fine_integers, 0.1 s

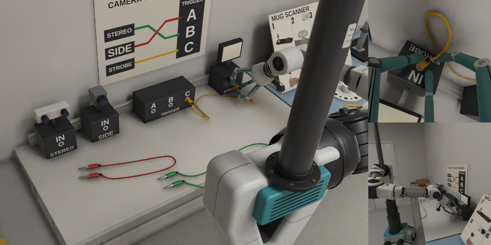R 702 -466 49, 65 7 -76, -10 100 0, 27, tips 0 -19 200, 16 10 200, -19 10 200. Camera -354 415 995, 65 -41 -64, -48 -87 7
70223,-46577,4877,-1183,24332,472,2682,0,-1916,19999,1614,963,19981,-1907,987,19979

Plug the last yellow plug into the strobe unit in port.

70074,-46550,4792,-1191,24359,491,2389,0,-1870,19988,1621,1018,19990,-1637,968,19986
